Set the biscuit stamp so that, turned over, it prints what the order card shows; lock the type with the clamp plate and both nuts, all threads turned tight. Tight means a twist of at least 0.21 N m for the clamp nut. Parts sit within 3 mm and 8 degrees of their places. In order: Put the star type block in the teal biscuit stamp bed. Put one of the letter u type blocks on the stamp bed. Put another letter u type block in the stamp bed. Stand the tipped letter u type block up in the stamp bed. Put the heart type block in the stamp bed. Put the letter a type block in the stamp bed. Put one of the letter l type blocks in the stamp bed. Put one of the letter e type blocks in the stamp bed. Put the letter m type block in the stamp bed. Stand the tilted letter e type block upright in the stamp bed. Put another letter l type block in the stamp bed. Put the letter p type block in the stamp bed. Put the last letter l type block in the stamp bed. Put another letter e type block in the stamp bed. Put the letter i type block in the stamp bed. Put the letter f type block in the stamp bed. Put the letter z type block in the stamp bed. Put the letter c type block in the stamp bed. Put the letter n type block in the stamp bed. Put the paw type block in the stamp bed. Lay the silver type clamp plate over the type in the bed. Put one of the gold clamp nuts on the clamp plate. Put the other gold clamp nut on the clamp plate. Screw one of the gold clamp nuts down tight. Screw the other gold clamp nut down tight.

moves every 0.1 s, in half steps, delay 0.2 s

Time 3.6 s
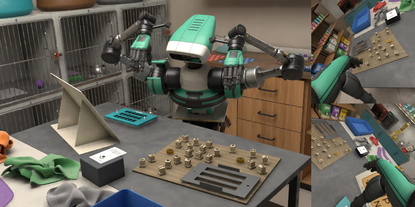C519 R481595653500600499468499405096t515488623i521606624m504606625r487607622l472604602e435591726 L570614629500600501531499595096t515512623i521394624m504394625r487393622l472396602e648610670

hold
R500492502 L500492502
R501478506498500500500e499496488 L501478504498500500500e493496489
R504460507e500486484 L501462506e490488486
R504446507e504472484 L501448506e488476486
R501442506e509464487 L501442506e484470487
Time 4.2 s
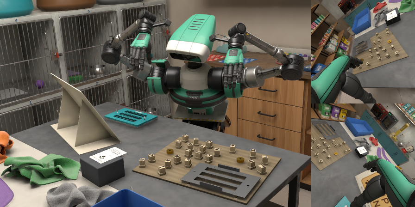C519 R481590653500600498468498405096t515488623i521606624m504606625r487607622l472604602e436589725 L570609630500600500531500595096t515512623i521394624m504394625r487393622l472396602e647609668

R500448502e507462496 L500446502e488466493
R500458498e504462501 L500456498500500500500e494466500
R500458498e505462503 L500458498e495464503
R500458498e505462503 L500458500e494464501
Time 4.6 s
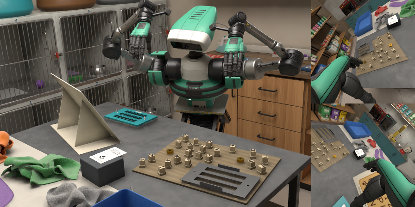C519 R481580654500600498468498405096t515488623i521606624m504606625r487607622l472604602e437582723 L570599630500600500531500595096t515512623i521394624m504394625r487393622l472396602e644602667

R500456500e507460502 L500456500e492466500
R500458498e505460505 L500458498e490466501
R499460496e507462502 L499458496e489470499
R499464496e506466500 L499464496e487476497
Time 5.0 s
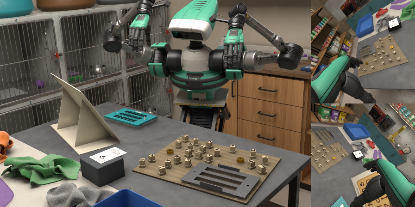C519 R481571654499600499468498405096t515488623i521606624m504606625r487607622l472604602e439573724 L570590630500600500531501595096t515512623i521394624m504394625r487393622l472396602e643595667

R499472496e502472500 L497474497502500500500e489482497
R499488496502500500500 L497488497e491494496
R499500496 L500498498e493504496
hold
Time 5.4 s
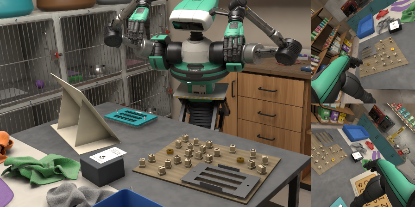C519 R481565653499600499468499405096t515488623i521606624m504606625r487607622l472604602e439567724 L570584629500600500531500595096t515512623i521394624m504394625r487393622l472396602e640591666

hold
hold
hold
hold
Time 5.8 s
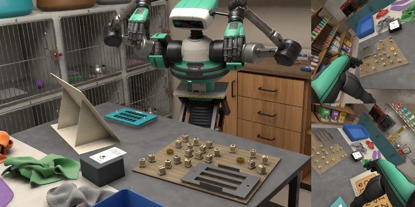C519 R481566653500600500468500405096t515488623i521606624m504606625r487607622l472604602e439568724 L570585629500600501531499595096t515512623i521394624m504394625r487393622l472396602e640592666

Lr500504501
Li501500500m501500500r500524499l501512505
Li502500500m502500500r501558481l504543504
Li502500500r502560455l507563481
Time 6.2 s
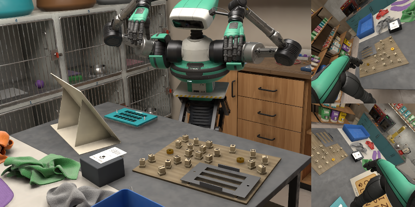C519 R481566653500600500468499405096t515488623i521606624m504606625r487607622l472604602e439568724 L570585629500600501531499595096t515512623i521394624m504394625r488401623l472398604e640592666

Lr503538450l506550456
Lr501511464l503523458
Lr501501486l500502475
Lr500500495l500500494
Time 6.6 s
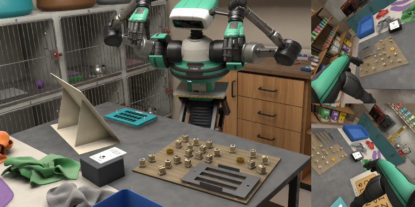C519 R481566653500600499468499405096t515488623i521606624m504606625r487607622l472604602e439568724 L570585629500600501531500595096t515512623i523394624m506394625r490460572l479462569e640592666

L500500498t500497501i501507501m500504500r500500498l500499496
L498502492t500491501i501513501m500509500
L496510485t500489501i500514501m500512500e505494505
L495526474t500488500i500512500m500512500l501500499e513498509
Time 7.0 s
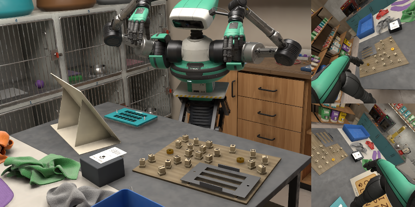C519 R481566653500600499468499405096t515488623i521606624m504606625r487607622l472604602e439568724 L570585629500600500531500595094t515509624i524402625m506398625r490460567l478461561e640592666

L497542464t500488500i500511500m500512500
L496560453t500488500i500511500m500512500
L495568448t500486500i500511500m500512500
L494574444t500488500i500512500m500512500
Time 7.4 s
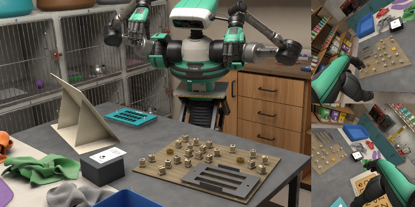C519 R481566653500600499468499405096t515488623i521606624m504606625r487607622l472604602e439568724 L569593622500600501531499595063t515493624i524417626m506413625r490460566l479461560e642594667

L492576446t500489500i500505500m500512500
L492576446t500491500i500506500m500505500
L492578446t500498500m500505500
L492580446t500497500
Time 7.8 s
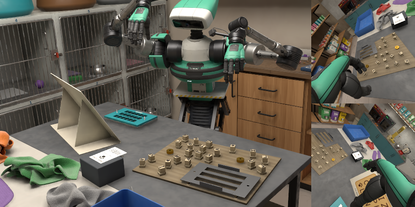C519 R481566653500600499468499405096t515488623i521606624m504606625r487607622l472604602e439568724 L567608611500600501531499595038t515480624i524427626m506427625r490460566l479461560e642600667

L492582446i500502500
L492582446t500501500i500501500
L492584446t500499500i500499500
L492586446t500499500i500499500
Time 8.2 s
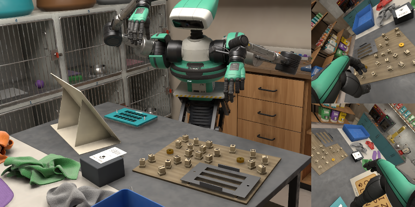C519 R481566653500600499468499405096t515488623i521606624m504606625r487607622l472604602e439568724 L566625600500600501531499595032t515477624i524431626m506430625r490460566l479461560e640606666

L493586448498500500500
L494584452
L493576458
L496562468
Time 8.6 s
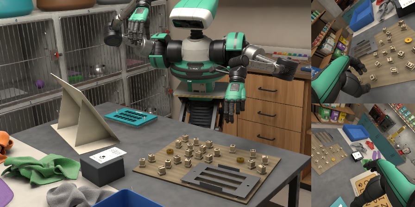C519 R481566653500600499468499405096t515488623i521606624m504606625r487607622l472604602e439568724 L564642589500600501531499595032t515477624i524430626m506430625r490460566l479461560e637612665

L496544478
L499524490
hold
hold
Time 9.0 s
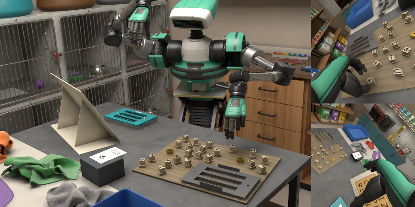C519 R481566653500600499468499405096t515488623i521606624m504606625r487607622l472604602e439568724 L564653584500600501531499595032t515477624i524430626m506430625r490460566l479461560e634615664

hold
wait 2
L501512498
L505524497
L509534494500498500500e503504503
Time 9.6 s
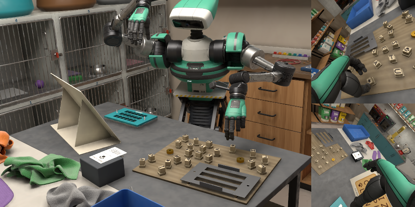C519 R481566653500600499468499405096t515488623i521606624m504606625r487607622l472604602e439568724 L564652584500600500531500595032t515477624i524430626m506430625r490460566l479461560e634615664

L509534494
L505528497
L502524500t500498500i500502500m501502500
L500522500t500495499i500503499m500502499r500499499
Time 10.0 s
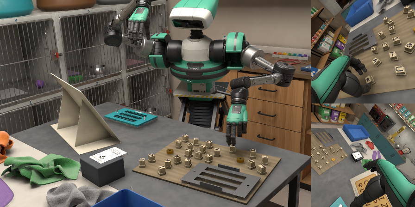C519 R481566653500600499468499405096t515488623i521606624m504606625r487607622l472604602e439568724 L565659583500600500530500595032t515477624i524430626m506430625r490460566l479461560e635617665

L500526500t500498500i500503500m500502500r500499500
L500518500t500494500i500507500m500507500
Li500505500m500505500
Lt500494499i500503499m500503499r500500499l500500499
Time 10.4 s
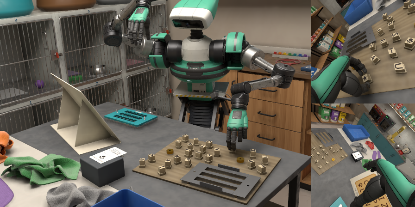C519 R481566653500600499468499405096t515488623i521606624m504606625r487607622l472604602e439568724 L565664583500600500530500595026t515474624i524433625m506432625r490460566l479461560e634619665

Lt500499500i500502500m500502500r500501500l500499500
Lt500501500i500499500m500504500
Lt500499500i500501500m500501500
Lt500490498i499503499m500502499r500499498l500500498
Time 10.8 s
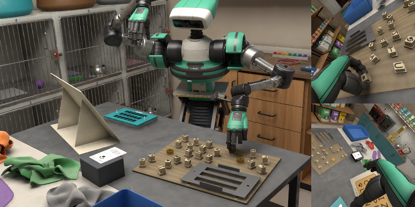C519 R481566653500600499468499405096t515488623i521606624m504606625r487607622l472604602e439568724 L565664583500600500530500595019t515470624i524437625m506436625r490460566l479461559e634619665

Lt501483495i499506498m500504498r500500497
Lt501484495i499507498m500506497r500500497l501500497
Lt501484495i499509498m500508497r500500497
L500486502t501485495r500500497l501499498
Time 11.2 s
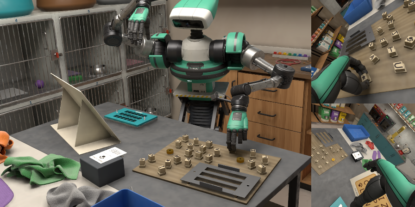C519 R481566653500600499468499405096t515488623i521606624m504606625r487607622l472604602e439568724 L565664583500600500530500595016t515467624i524437625m506437625r490460564l478460558e634619665

L499468502r500500497l500500498
L489440513t502485495m499508497r500500497l500500498
L476424529500504498500
L454438555500506498500r500499497l500499498
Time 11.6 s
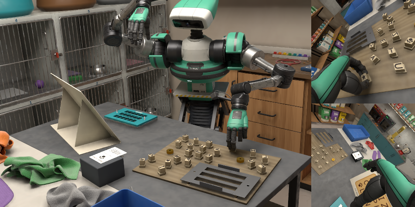C519 R481566653500600500468499405096t515488623i521606624m504606625r487607622l472604602e439568724 L565661583500600500530500595015t515467624i524438626m507437625r490460561l479460555e635617665

L435466577500508500500e497490495
L418488598502510501500
L410492606502512500500r500499499l500499498
L403492614500514500500
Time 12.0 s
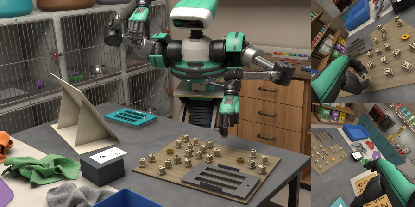C519 R481566653500600500468499405096t515488623i521606624m504606625r487607622l472604602e439568724 L555650595501600499534500594015t515467624i524438626m506437625r490459558l478459553e634615664

L401494614500514500500
L404496616502514500500r499499499e449508478
L403498614502512500500e438506477
L403498614500512500500
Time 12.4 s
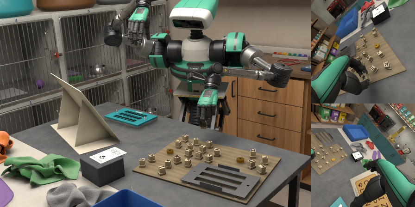C519 R481566653500600499468499405096t515488623i521606624m504606625r487607622l472604602e439568724 L536649618500600499543501590015t515467624i524438626m506437625r490459557l478458551e626617660

L403498614500512502500
L403500614502514500500
L403500614502514500500e398508487
L403502614500514500500e391504493
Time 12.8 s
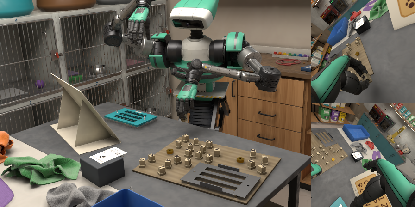C519 R481566653500600500468499405096t515488623i521606624m504606625r487607622l472604602e439568724 L516649641500600499550500586015t515467624i524438626m506437625r490458556l478458551e610620657

L403504614500512502500e387504502
L403506614500512502500e384506513
L405506613500512502500e384504524
L411508605500512500500e392502530
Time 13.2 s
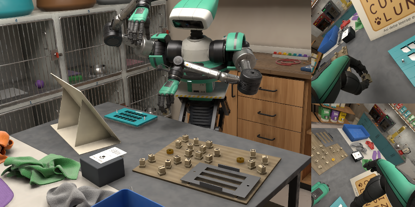C519 R481566653500600500468499405096t515488623i521606624m504606625r487607622l472604602e439568724 L497649664500600500558500582015t515467624i524438626m506437625r490458556l478458551e587621657

L421512593500512500500e405498533
L440514571500508502500e430488526
L459514550500506502500e455478516
L479508524e479482505
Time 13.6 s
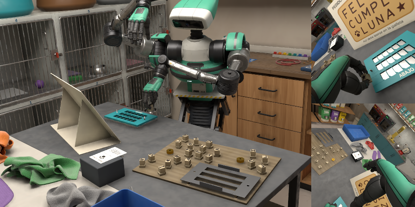C519 R481566653500600500468499405096t515488623i521606624m504606625r487607622l472604602e439568724 L480652684500600500564500576015t515467624i524438626m506437625r490458556l478458551e568620663

L494504508
hold
R500498500
hold
